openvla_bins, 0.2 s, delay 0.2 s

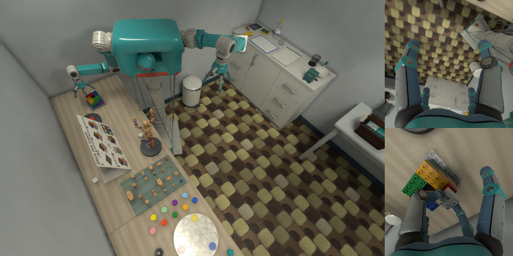R -870 -288 1541, -6 54 84, -66 -65 37, 25, tips 0 -20 122, 76 0 121, 0 18 122, -75 0 122. L 133 -259 1037, -7 54 84, -99 9 -14, 126, tips 0 73 123, 73 0 123, 0 -73 123, -73 0 123. Base. Camera 1321, 7 -54 -84

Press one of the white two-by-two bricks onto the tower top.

128 130 131 128 128 128 21 128 128 128 128 128 128 128 128 128 128 128 128 128 128 128 128 128 128 255 128 128 128 128 128 128 128 128 128 128 128 128 128 128 128
